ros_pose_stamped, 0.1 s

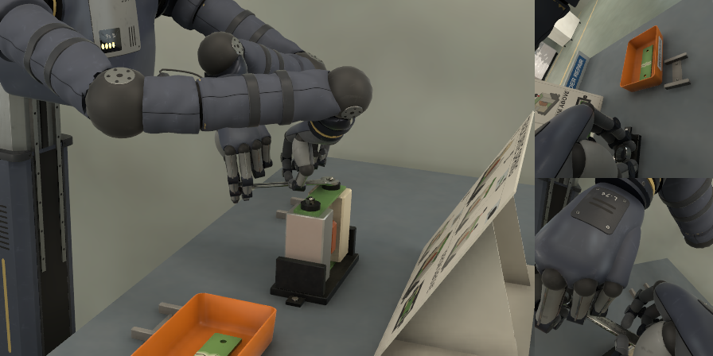R 505 -47 138, -15 -2 -99, -68 72 9, 2, tips 19 34 106, 19 58 107, 7 45 65, -10 42 57, -22 41 52. L 443 -107 138, 10 9 -99, -69 73 0, 7, tips 15 -36 124, 23 -58 125, 6 -58 125, -10 -40 66, -22 -39 60. Base. Camera 1104 -1195 585, -46 83 -32, 87 50 3
right_pose: {position: {x: 0.5051, y: -0.0469, z: 0.1381}, orientation: {x: 0.371, y: -0.925, z: -0.020, w: 0.075}}
right_gripper: {position: 0.0024}
right_thumb: {thumb_x: 0.0188, thumb_y: 0.0338, thumb_z: 0.1059}
right_index: {index_x: 0.0193, index_y: 0.0576, index_z: 0.1075}
right_middle: {middle_x: 0.0066, middle_y: 0.0449, middle_z: 0.0648}
right_ring: {ring_x: -0.0097, ring_y: 0.0417, ring_z: 0.0575}
right_little: {little_x: -0.0218, little_y: 0.0412, little_z: 0.0522}
left_pose: {position: {x: 0.4431, y: -0.1067, z: 0.1377}, orientation: {x: -0.369, y: 0.927, z: 0.024, w: 0.063}}
left_gripper: {position: 0.0074}
left_thumb: {thumb_x: 0.0154, thumb_y: -0.0358, thumb_z: 0.1241}
left_index: {index_x: 0.0235, index_y: -0.0583, index_z: 0.1253}
left_middle: {middle_x: 0.0062, middle_y: -0.0581, middle_z: 0.1255}
left_ring: {ring_x: -0.0099, ring_y: -0.0404, ring_z: 0.0662}
left_little: {little_x: -0.0217, little_y: -0.0390, little_z: 0.0599}
base: {forward: 0.0000, left: 0.0000, turn_left: 0.000}

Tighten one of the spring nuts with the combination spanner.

right_pose: {position: {x: 0.5060, y: -0.0462, z: 0.1380}, orientation: {x: 0.371, y: -0.925, z: -0.020, w: 0.074}}
right_gripper: {position: 0.0002}
right_thumb: {thumb_x: 0.0184, thumb_y: 0.0356, thumb_z: 0.1046}
right_index: {index_x: 0.0199, index_y: 0.0536, index_z: 0.1050}
right_middle: {middle_x: 0.0066, middle_y: 0.0446, middle_z: 0.0649}
right_ring: {ring_x: -0.0099, ring_y: 0.0411, ring_z: 0.0580}
right_little: {little_x: -0.0215, little_y: 0.0412, little_z: 0.0521}
left_pose: {position: {x: 0.4433, y: -0.1061, z: 0.1380}, orientation: {x: -0.368, y: 0.927, z: 0.023, w: 0.063}}
left_gripper: {position: 0.0047}
left_thumb: {thumb_x: 0.0140, thumb_y: -0.0379, thumb_z: 0.1236}
left_index: {index_x: 0.0240, index_y: -0.0561, index_z: 0.1250}
left_middle: {middle_x: 0.0062, middle_y: -0.0581, middle_z: 0.1252}
left_little: {little_x: -0.0215, little_y: -0.0390, little_z: 0.0600}
